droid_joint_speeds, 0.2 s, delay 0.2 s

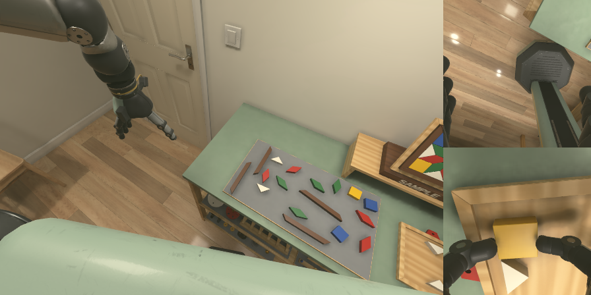R joints 72 83 -118 58 -48 21 -84, 295 -754 22, 0 1 -100, -92 38 1, 35, tips 0 -28 129, 23 83 143, 0 25 131, -23 86 142. L joints -31 134 33 127 -61 25 -112, 427 286 321, 0 0 -100, 0 -100 0, 126, tips 0 76 145, 23 -74 147, 0 -74 147, -23 -74 147. Torso joints 865. Base. Camera 125 10 731, 57 10 -82, 17 -99 0

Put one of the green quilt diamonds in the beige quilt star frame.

[0.10, 0.08, 0.06, 0.07, -0.15, -0.08, -0.06, 0.69, 0.000, 0.000, 0.000, 0.000, 0.046, -0.032, 0.000, 0.000, 0.000, 0.000, 0.026, -0.019, 0.00, 0.00, 0.00, 0.00, 0.00, 0.00, 0.00, 0.00, 0.000, 0.000, 0.000, 0.000, 0.000, 0.000, 0.000, 0.000, 0.000, 0.000, 0.000, 0.000, 0.000, 0.000, 0.000, 0.00]
